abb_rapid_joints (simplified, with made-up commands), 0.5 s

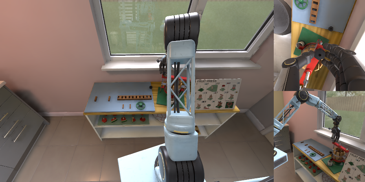R joints 14 39 -15 84 12 58 -27, 748 -307 284, 0 1 -100, 100 -10 0, 31, tips 0 -27 176, 30 20 177, 0 27 179, -30 19 177. Torso joints 507. Camera 17 180 919, 66 -19 -72, -28 -96 0
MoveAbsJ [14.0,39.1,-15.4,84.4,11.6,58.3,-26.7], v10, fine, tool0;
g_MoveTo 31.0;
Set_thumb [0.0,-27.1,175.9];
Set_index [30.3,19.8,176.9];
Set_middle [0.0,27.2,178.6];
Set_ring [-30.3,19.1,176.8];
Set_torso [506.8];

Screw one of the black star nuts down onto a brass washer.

MoveAbsJ [5.7,41.2,-28.3,84.2,21.2,60.1,19.2], v150, fine, tool0;
g_MoveTo 16.0;
Set_thumb [0.0,-20.1,173.8];
Set_index [30.3,19.3,177.1];
Set_middle [0.0,19.4,176.5];
Set_ring [-30.3,19.6,177.0];
